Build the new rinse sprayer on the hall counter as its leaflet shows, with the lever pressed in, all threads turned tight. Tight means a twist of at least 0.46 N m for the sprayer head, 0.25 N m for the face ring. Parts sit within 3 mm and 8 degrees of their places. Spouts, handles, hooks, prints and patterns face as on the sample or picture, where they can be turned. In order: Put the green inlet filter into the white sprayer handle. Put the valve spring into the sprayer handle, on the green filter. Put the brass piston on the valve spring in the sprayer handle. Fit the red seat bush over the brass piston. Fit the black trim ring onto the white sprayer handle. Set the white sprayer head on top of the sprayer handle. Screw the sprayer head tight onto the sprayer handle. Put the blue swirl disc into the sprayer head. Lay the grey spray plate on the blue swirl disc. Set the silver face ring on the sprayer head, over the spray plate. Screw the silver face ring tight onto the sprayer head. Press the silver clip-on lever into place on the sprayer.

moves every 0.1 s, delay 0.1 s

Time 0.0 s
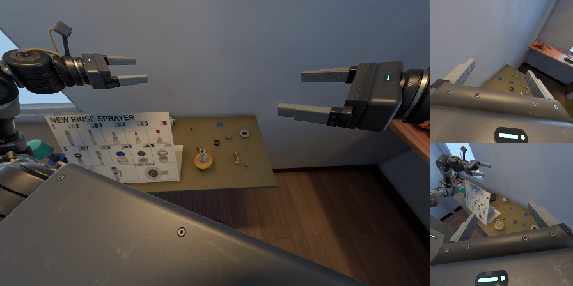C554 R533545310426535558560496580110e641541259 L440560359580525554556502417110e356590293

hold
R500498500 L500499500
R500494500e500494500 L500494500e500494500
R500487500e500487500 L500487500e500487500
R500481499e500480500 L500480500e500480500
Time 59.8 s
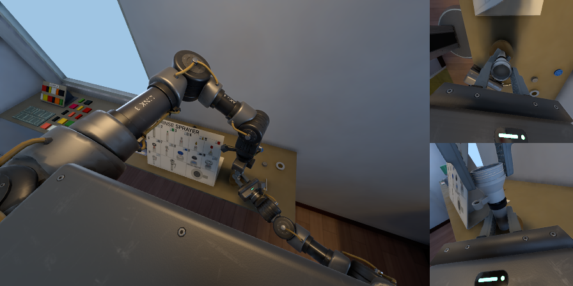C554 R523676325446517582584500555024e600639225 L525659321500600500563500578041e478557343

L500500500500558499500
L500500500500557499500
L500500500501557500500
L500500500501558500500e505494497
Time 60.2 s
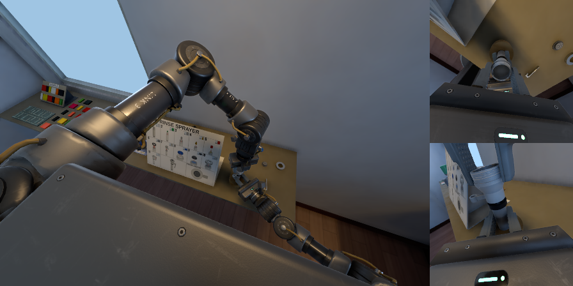C554 R523676324446518582584500555024e600639224 L525659321500600499600500508041e481551341

L500500500500558499500
L500500500500558499500e498501501
L500500500500558500500
L500501500500558500500e499502501
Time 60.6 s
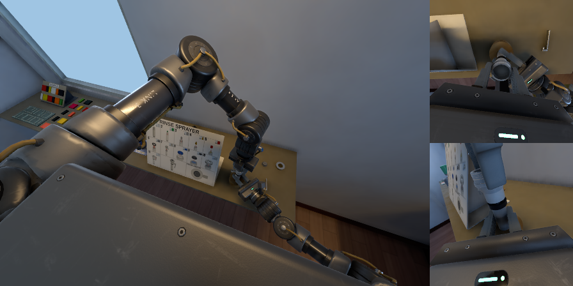C554 R523676325446517582584500555024e600639225 L525659321500600500575500434041e482549341

L501500500500558499500e497501502
L500500500500557499500e496505502
L500500500500558499500
L500500500500558499500e498500501
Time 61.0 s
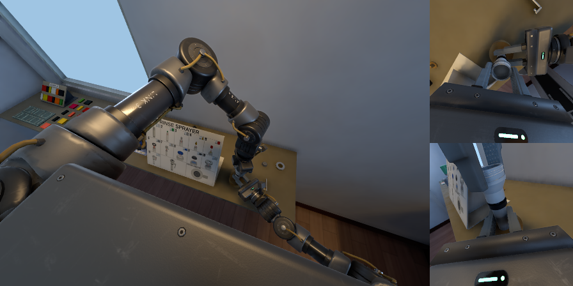C554 R523676324446517582584500555024e600639224 L525659321500600500504500400041e482550341

L501500500500558499500
L500501499500558500500e499503501
L500500500500557500500
L500501500500558499500e497503502
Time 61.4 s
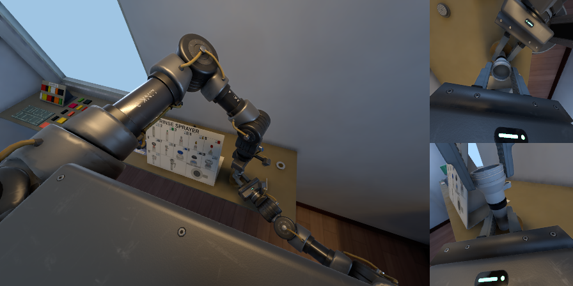C554 R523675324446517582584500555024e600639224 L525658321500600500431500428041e483549340

L500501500500558499500
L500500500500558499500
L501500500500554500500
L501500499500536500500
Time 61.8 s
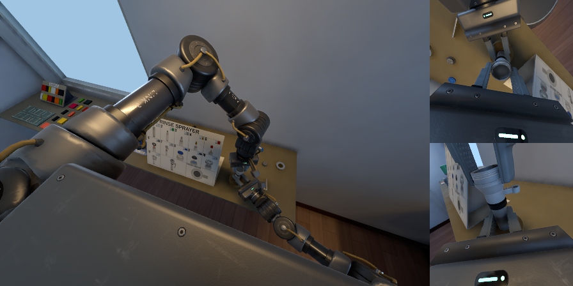C554 R523676324446518582584500555024e600639224 L525659321500600500400500499041e483548340

hold
L500500500500503499500
hold
hold
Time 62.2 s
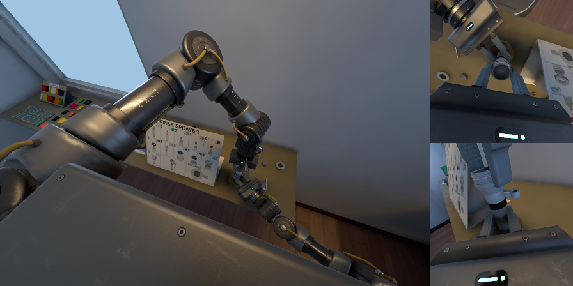C554 R523676324446517582584500555024e600639224 L525659321500600500405500531041e485546339

L500500500500491500510
L501500499500481500500
L501500499500464499500
L500500500500449499500
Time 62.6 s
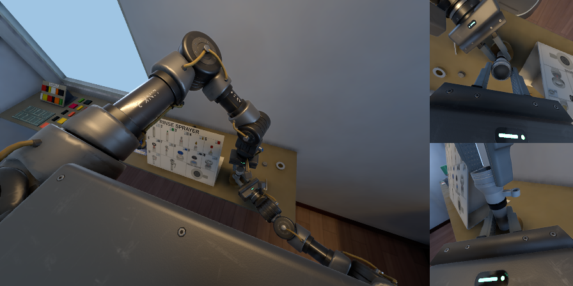C554 R523676324446517582583500555024e600639224 L525659321500600500402500519048e484547339

L498501501500440500500
L499501500500438500500
L500501500500437500500
L500500499500437500500
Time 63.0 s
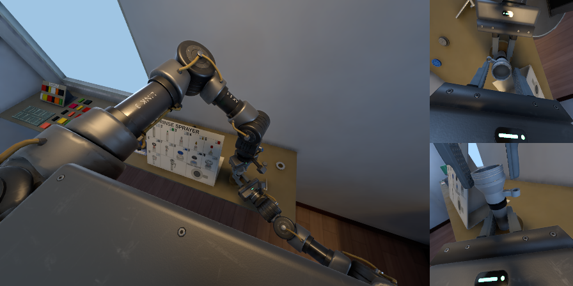C554 R523676324446517582584500555024e600639224 L525659321500600500416500446051e481553342

L500500500500438500500
L500500500500438500500
L500501500500438500500
L500501500500439500500
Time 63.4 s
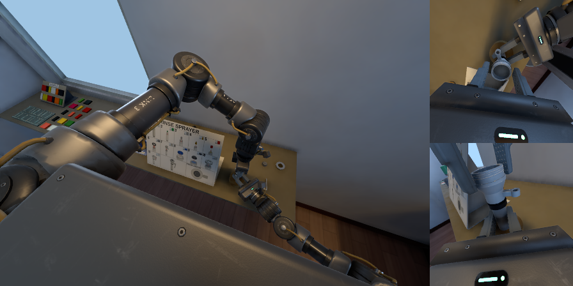C554 R523676324446517582583500555024e600639224 L525659321500600500487500401051e477559343

L500501500500438500500
L500500500500439500500e495510501
L500500499500438500500e500499500
L499501499500439500500
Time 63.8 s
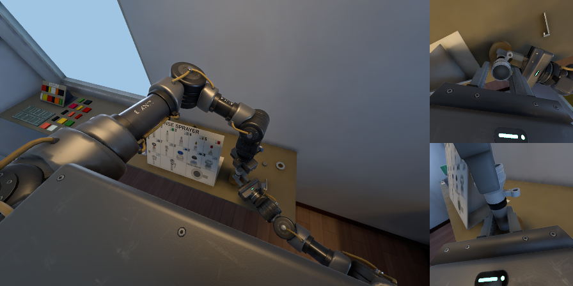C554 R523676324446517582584500555024e600639224 L525659321500600500567500426051e475565344

L500501499500439500500e500499500
L500500500499438500500e500500500
L500500501500438500500e501496500
L500501500500437500500e500499500
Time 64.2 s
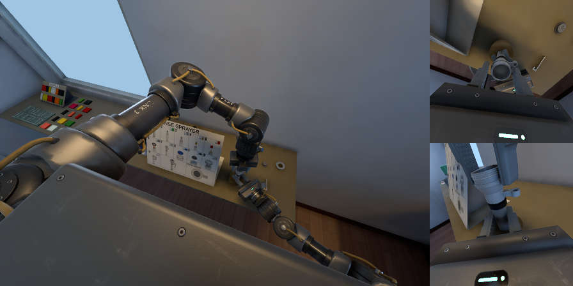C554 R523676324446517582584500555024e600639224 L525659321500600500600500501051e475565344

L500500499500438500500e499503500
L500500499499439500500e500500500
L499501500499439500500e500501500
L500500501500438500500e501496500
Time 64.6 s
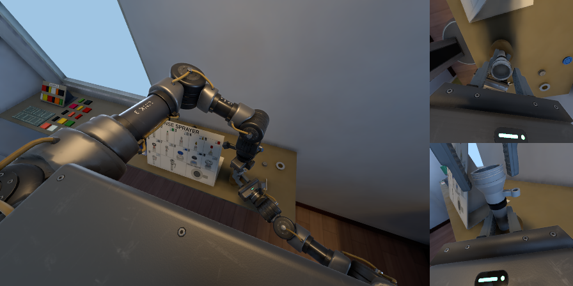C554 R523676324446517582584500555024e600639225 L525659321500600500564500577051e475565344

L500500500500438500500e500500500
L500500499500439500500e500502500
L500501499499438500500e500501500
L500500500500442500500
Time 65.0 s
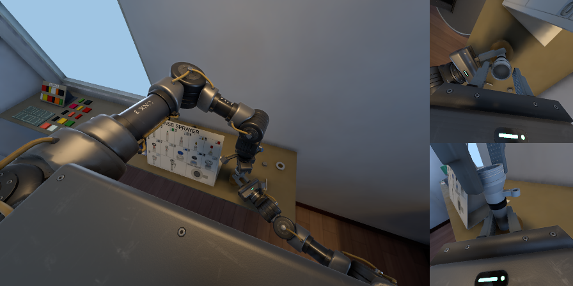C554 R523676324446517582584500555024e600639224 L525659321500600500483500599051e475565344

L500500501500462500500
L499501500500483500500
hold
hold
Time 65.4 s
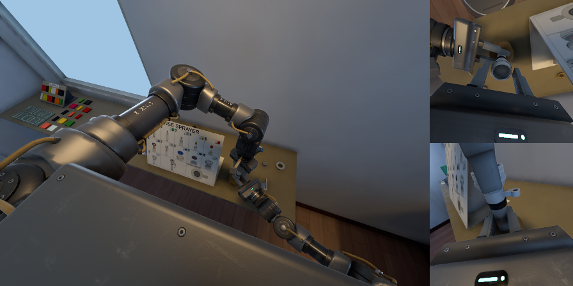C554 R523676324446517582584500555024e600639224 L525659321500600500434500575051e475566344

hold
L500500499500504500460
L500500500500510500460
L500500500500528500460e505491499
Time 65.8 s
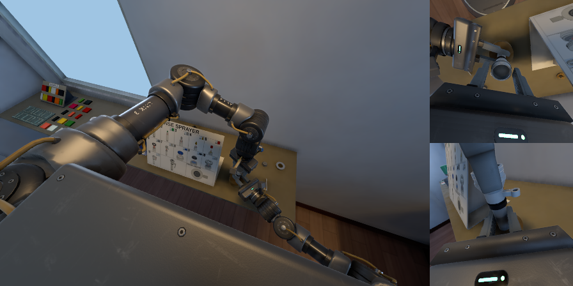C554 R523676324446517582584500555024e600639224 L525659321500600500435500576051e475566344

L500500500500546500460
L500500499500556500490
L500500499500558500490e505486499
L500500500500558500490
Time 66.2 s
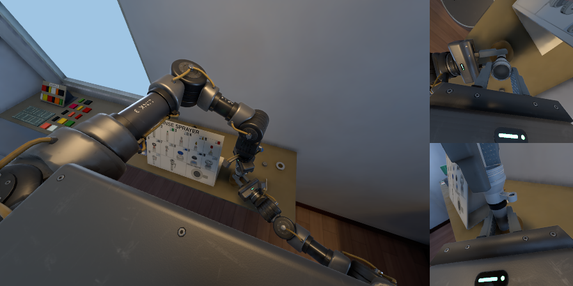C554 R523676324446517582584500555024e600639224 L525659321500600500483500599041e476563344

L500500500500558500500
Re500499500 L500500500501559500500e507485497
L500500500501558500500
L500500500500558500500
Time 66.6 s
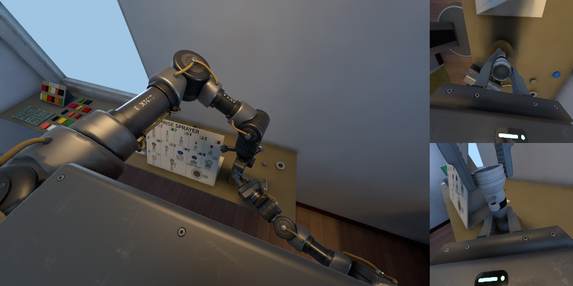C554 R523675324446517582584500555024e600639224 L525659321500600500560500580041e478557343

L500500500500558500500e508484496
L500500500500559499500
L500500500501558499500e505490497
L500500499501559499500e502496499
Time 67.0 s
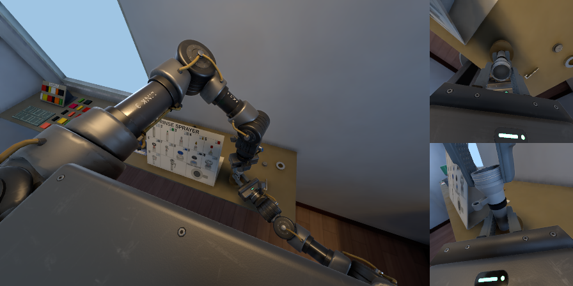C554 R523676324446517582584500555024e600639224 L525659321500600499599500512041e482551341

L501500500501558500500e501500500
L500501500500559500500e500502500
L500501500500558499500e499503500
L500500500500559499500e498500501
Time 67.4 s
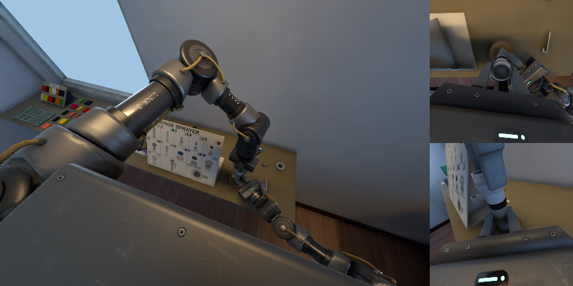C554 R523676324446517582584500555024e600639224 L525660321500600500577500436041e483551341

L501500500500558499500
L500500500500558499500e498500501
L500500500500558499500
L500500500500559499500e496504502
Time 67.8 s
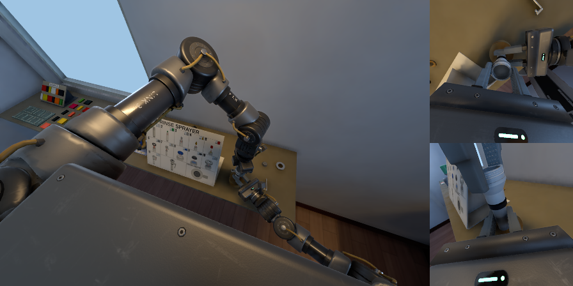C554 R523676324446517582584500555024e600639224 L525659321500600500507500400041e483550340

L500500500500558500500
L500500500500558500500e497503502
L501500500500558500500
L500501500500559499500e498504501
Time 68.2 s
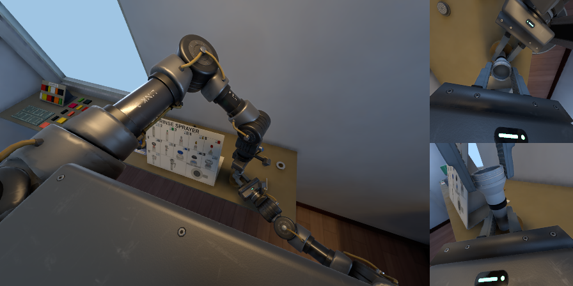C554 R523675324446517582584500555024e600639224 L525658321500600500432500427041e483549340

L500500500500558499500
L500500500500559500500
L500500500500555500500
L501500499500536500500
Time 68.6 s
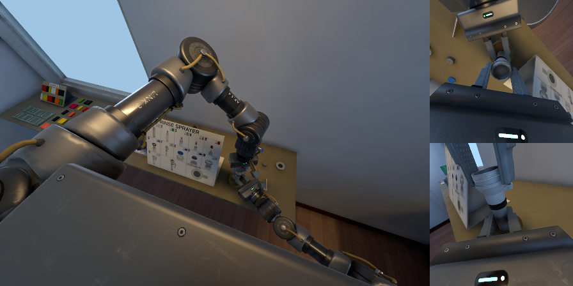C554 R523676324446517582584500555024e600639224 L525660321500600500400500499041e483549340

L500500499500515500500
L500500500
hold
hold
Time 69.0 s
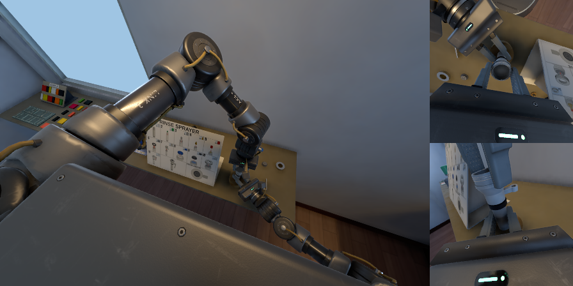C554 R523676324446517582584500555024e600639224 L525660321500600500405500531041e485547339

hold
L500500499500492499510
L500500499500481499500
L500500500500463500500
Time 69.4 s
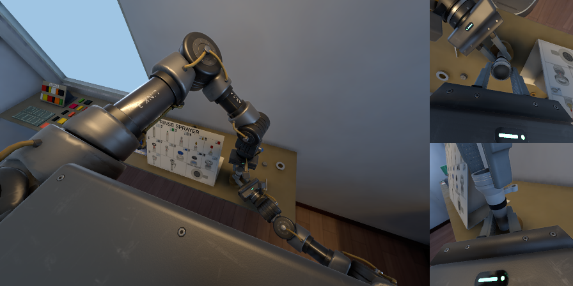C554 R523676324446517582583500555024e600639224 L525660321500600500404500527041e484547339

L500500501500448500500
L500501500500440500500
L500501500500439500500
L499500500500438500500
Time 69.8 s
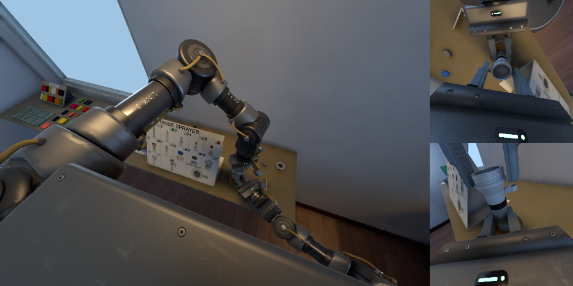C554 R523676324446517582583500555024e600639224 L525660321500600500406500465051e482552341

L499500500500438500500
L500501499500437500500e493514503
L500501500500438500500
L500500500500438500500
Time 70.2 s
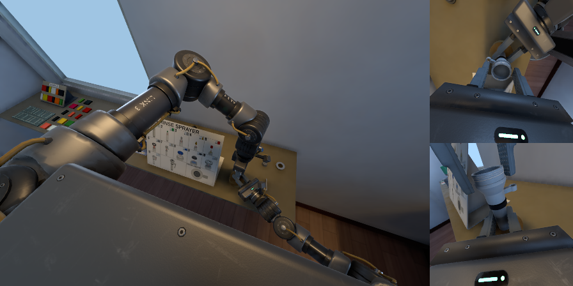C554 R523676324446517582583500555024e600639224 L525659321500600500466500406051e478558343

L500500500500438500500
L500501499500438500500
L500501500500438500500e496513500
L500500500500438500500e499501500
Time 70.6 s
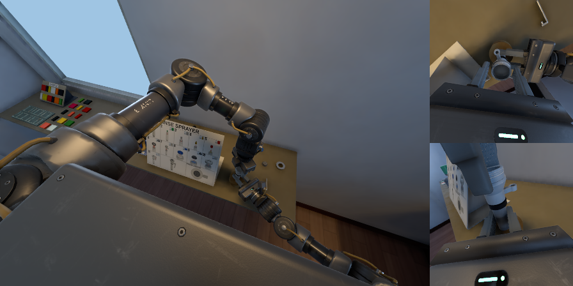C554 R523675324446517582583500555024e600639224 L525659321500600500549500413051e476563344

L500500500500439500500e500499500
L500501499500438500500e500500500
L500501499500439500500e500500500
L499500500500438500500e500500500
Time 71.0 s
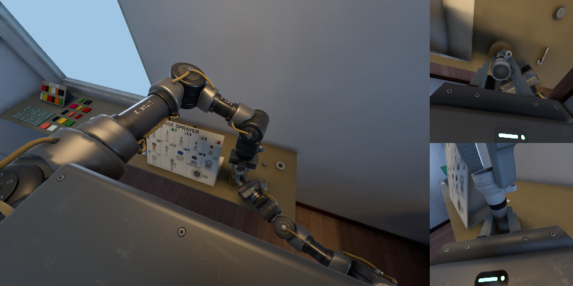C554 R523676324446517582584500555024e600639224 L525659321500600500598500481051e475565344

L500500500500438500500e500499500
L500500500499437500500e499503500
L500501500499438500500e501497500
L499501500500439500500
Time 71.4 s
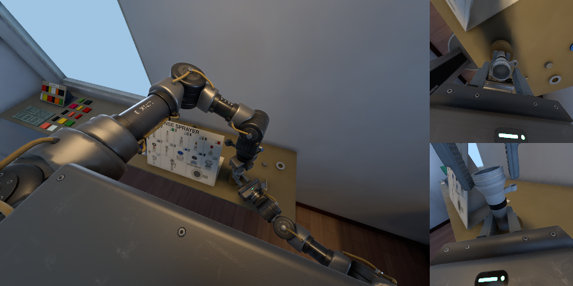C554 R523676324446517582584500555024e600639224 L525659321500600500578500562051e475565344

L500500500500438500500e501497500
L500500499499438500500e500500500
L500500500500438500500
L500501499500438500500e500499500
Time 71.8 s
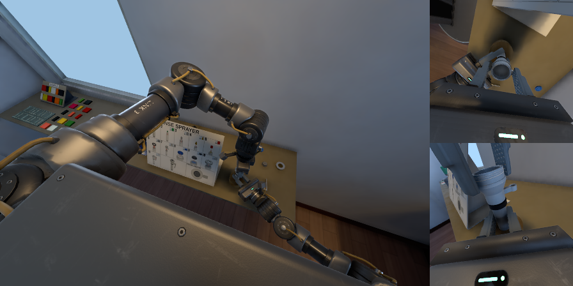C554 R523676324446517582584500555024e600639224 L525659321500600500505500600051e475565344

L499501500500442500500
L500499501500462500500
L500500499499484500500
L500500500
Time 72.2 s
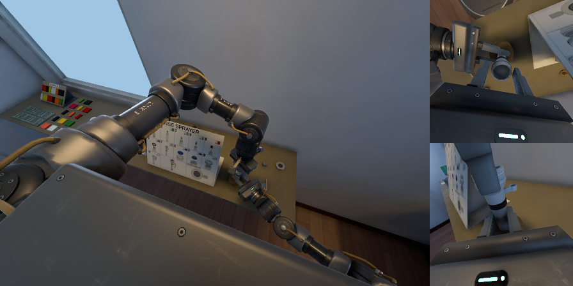C554 R523676324446517582584500555024e600639224 L525660321500600500436500576051e475566344

L500501500500500500500
hold
L500500500500502500460
L500500500500505500460
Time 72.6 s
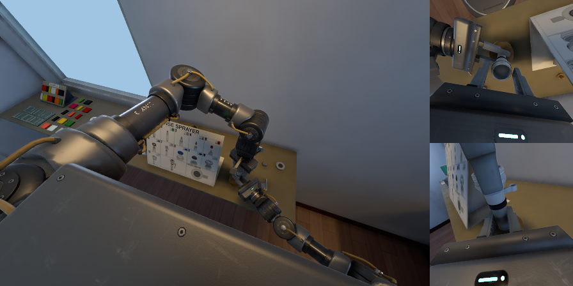C554 R523676324446517582584500555024e600639224 L525660321500600500433500575051e475566344

L500500500500518500460e502493500
L500500500500537500490
L500500499500552500490
L500500499500558500490e505486499
